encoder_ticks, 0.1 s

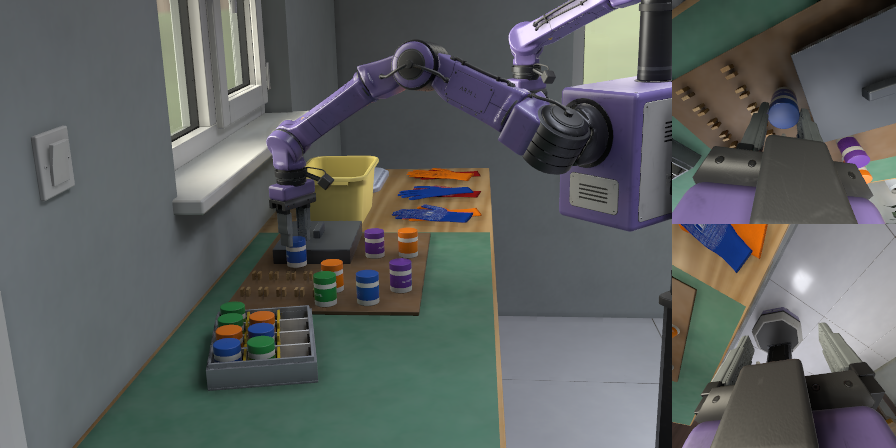R joints 156 0 15 94 14 -74 38, 513 -151 241, 0 0 -100, 0 -100 0, 94. L joints 122 16 -21 65 30 -67 1, 574 487 82, 0 0 -100, 24 -97 0, 42. Torso joints 709. Base. Camera -914 1364 604, 80 -53 -28, -56 -83 -5
3822,2049,2220,3119,2203,1208,2476,94,3442,2235,1807,2786,2384,1285,2058,42,709,0,0,2048

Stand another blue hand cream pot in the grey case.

3822,2049,2220,3121,2202,1210,2476,94,3524,2233,1772,2823,2388,1236,2057,32,709,0,0,2048
